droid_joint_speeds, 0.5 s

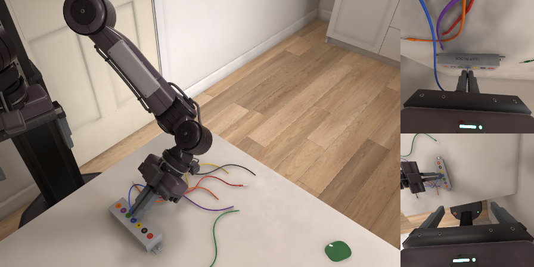R joints 7 -9 -19 105 -14 -115 33, 440 -56 260, 0 0 -100, 0 -100 0, 110. L joints 31 -13 56 35 -36 -80 84, 515 72 52, 0 -79 -61, 100 0 0, 4. Torso joints 930. Camera 942 -73 697, -57 44 -69, 62 78 -1

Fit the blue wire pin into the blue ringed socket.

[0.00, 0.00, 0.00, 0.00, 0.00, 0.00, 0.00, 0.00, 0.02, 0.06, -0.03, -0.14, 0.07, 0.10, -0.07, 1.00, 0.000]
